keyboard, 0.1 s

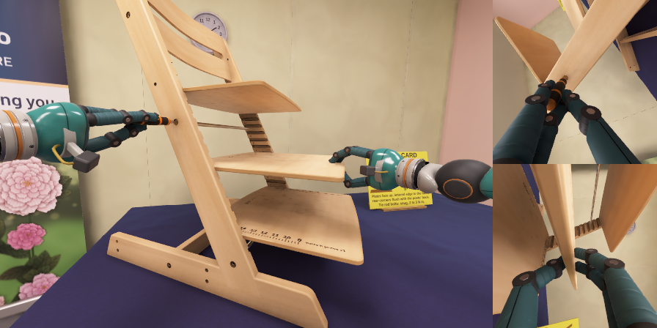R 238 67 527, -51 -2 86, 2 -100 -1, 3, tips 0 -16 144, 12 5 146, -12 5 145. L -208 -10 386, 44 -5 89, -47 84 28, 0, tips 0 -13 147, 12 -39 157, -12 -10 156. Base. Head -4 8. Camera 361, 0 13 99, 100 0 0

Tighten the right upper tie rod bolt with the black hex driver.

R> x3 L> k1 l2
